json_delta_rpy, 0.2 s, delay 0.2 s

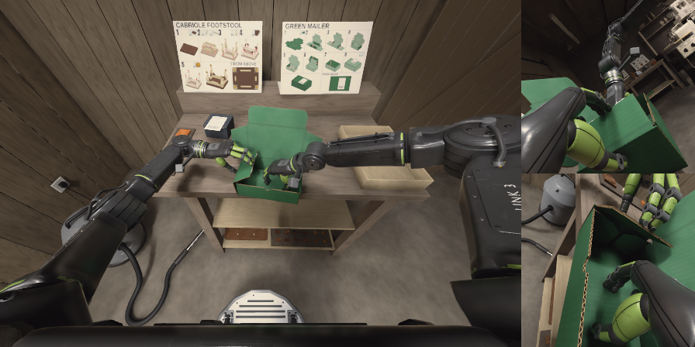R 506 -61 877, 2 -1 -100, 53 85 0, 54, tips 15 13 124, 24 82 125, 6 82 125, -10 40 66, -21 39 60. L 535 65 951, -10 -72 -68, 12 67 -73, 71, tips 15 -4 125, 23 -89 126, 6 -91 126, -10 -41 63, -22 -39 57. Base. Head 0 49. Camera 99 0 1410, 66 0 -75, 0 -100 0

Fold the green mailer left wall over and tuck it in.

{"right": {"grip": 0.53, "thumb": {"thumb_x": 0.0, "thumb_y": -1.0, "thumb_z": -0.1}, "index": {"index_x": 0.3, "index_y": 1.0, "index_z": 0.2}}, "left": {"position": {"x": -0.8, "y": -1.0, "z": -2.2}, "rotation": {"roll": 3.3, "pitch": -0.5, "yaw": -0.1}, "grip": 0.57, "thumb": {"thumb_x": 0.1, "thumb_y": -3.6, "thumb_z": -0.2}, "index": {"index_x": 0.0, "index_y": 2.0, "index_z": -0.1}, "middle": {"middle_x": 0.2, "middle_y": 1.4, "middle_z": -0.1}}}
